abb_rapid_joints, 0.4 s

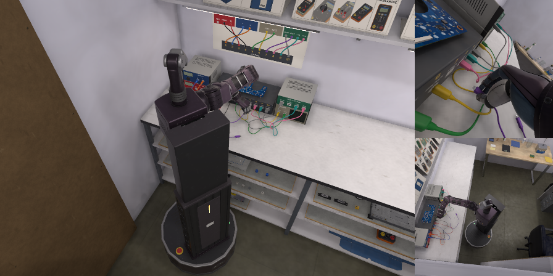R joints 67 71 -116 79 -106 79 -13, 275 -524 850, -3 -7 -100, -84 -53 6, 7, tips 13 32 103, 17 52 105, 3 51 105, -10 46 102, -23 47 92. Torso joints 768. Base. Camera -767 311 2125, 58 -31 -76, -50 -87 -3
MoveAbsJ [66.6,70.8,-116.2,78.7,-105.9,79.2,-13.2], vmax, fine, tool0;
g_MoveTo 7.4;
Set_thumb [13.4,31.6,103.2];
Set_index [17.2,51.9,105.0];
Set_middle [3.2,51.4,105.4];
Set_ring [-10.0,45.8,101.8];
Set_little [-23.0,47.0,92.0];
Set_torso [768.5];
Set_base [0.0,0.0,0.0];

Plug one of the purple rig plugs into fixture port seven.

MoveAbsJ [65.4,66.1,-114.7,63.7,-102.3,77.5,-23.8], vmax, fine, tool0;
g_MoveTo 0.0;
Set_thumb [15.7,52.1,93.7];
Set_index [16.8,39.1,100.1];
Set_middle [3.6,43.4,102.1];
Set_ring [-10.0,45.7,101.8];
Set_little [-23.1,47.0,92.0];
Set_base [-0.1,0.1,0.0];
